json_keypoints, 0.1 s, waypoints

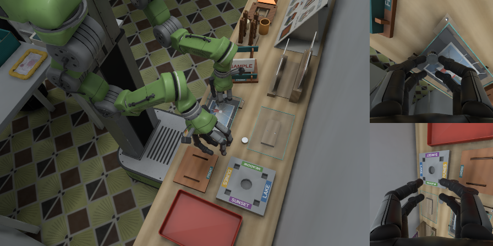R 469 -216 191, 56 -15 -82, -83 -4 -56, 32, tips 19 -24 147, 18 24 146, -18 24 147, -18 -24 146. L 377 58 51, -4 -3 -100, 66 -75 0, 22, tips 19 20 146, 18 -18 147, -18 -17 146, -18 16 146. Base. Camera 596 -561 986, -28 42 -86, 92 39 -11
{"right": {"points": [402.1, -198.1, 288.7, 490.4, -215.0, 205.0, 447.3, -217.1, 176.1], "thumb": [18.6, -23.5, 146.9], "index": [18.4, 24.4, 146.4], "middle": [-18.4, 24.3, 147.0], "ring": [-18.4, -23.8, 146.4]}, "left": {"points": [381.6, 61.6, 171.0, 390.5, 41.8, 51.1, 363.0, 73.3, 51.2], "thumb": [18.5, 20.2, 146.3], "index": [18.4, -17.7, 146.5], "middle": [-18.4, -16.9, 146.0], "ring": [-18.4, 16.0, 145.9]}, "base": [0.0, 0.0, 0.000]}

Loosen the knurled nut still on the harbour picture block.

{"right": {"points": [403.1, -198.1, 289.0, 490.8, -215.2, 204.8, 447.7, -217.3, 176.2], "index": [18.4, 24.9, 146.6], "middle": [-18.4, 23.9, 146.5], "ring": [-18.4, -23.1, 146.1]}, "left": {"points": [383.4, 59.7, 170.6, 388.5, 47.7, 50.8, 369.9, 61.8, 50.8], "thumb": [18.7, -7.4, 133.4], "index": [18.4, 18.4, 125.9], "middle": [-18.4, 16.3, 127.7], "ring": [-18.4, -17.3, 127.3]}}
